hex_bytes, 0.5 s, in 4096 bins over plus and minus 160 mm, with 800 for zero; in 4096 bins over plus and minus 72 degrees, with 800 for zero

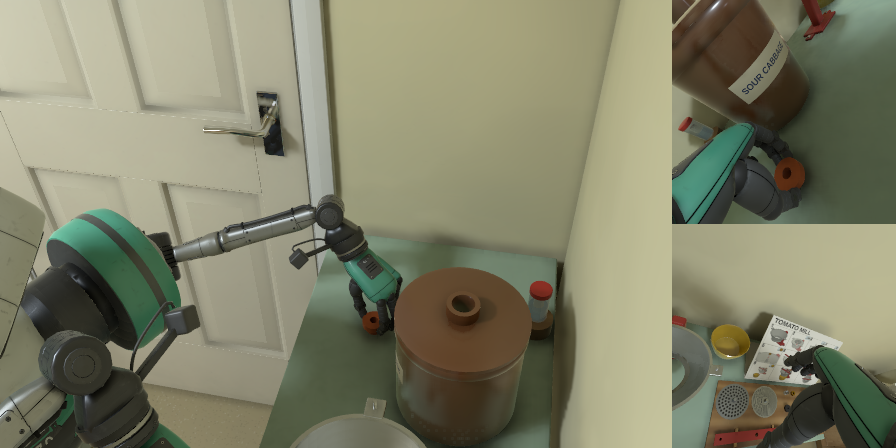R -163 713 342, 0 100 0, 76 0 -64, 96, tips 15 -12 123, 21 106 124, 4 106 125, -13 107 122, -28 104 102. L 11 1081 902, 2 100 -2, -73 3 69, 34, tips 15 -21 124, 25 -69 126, 6 -70 125, -10 -40 61, -21 -40 55. Base. Camera 1109, -4 68 73, 100 5 0

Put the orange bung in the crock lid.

8008008008008008000008008008008008008008008008008008008008008008007FE7F972F8008017F1CC28008008008008008008008008008027F47D47F68017E5800800800
